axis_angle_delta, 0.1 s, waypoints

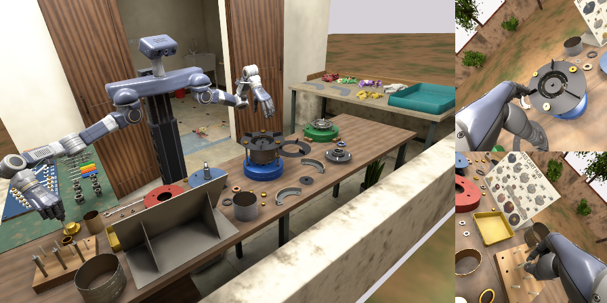R 452 -611 188, 0 0 -100, 85 52 0, 0, tips 15 38 125, 16 56 126, 6 44 67, -9 41 59, -21 40 54. L 374 407 294, 0 0 -100, -100 9 0, 96, tips 15 12 123, 21 -106 124, 4 -106 125, -13 -107 122, -28 -104 102. Base. Camera 1416 -438 782, -76 45 -47, 54 83 -9

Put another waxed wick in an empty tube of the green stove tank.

right position: 0.0 0.0 0.3; rotation: -0.10 0.07 -0.99 0.6; thumb: 0.1 0.8 -0.2; index: 0.1 -0.8 -0.3; middle: 0.0 0.0 0.0; ring: 0.0 0.0 0.0; little: 0.1 -0.1 0.1
left position: 0.0 0.0 0.0; rotation: -0.18 -0.21 0.96 0.4
base: 0.0 0.0 0.0
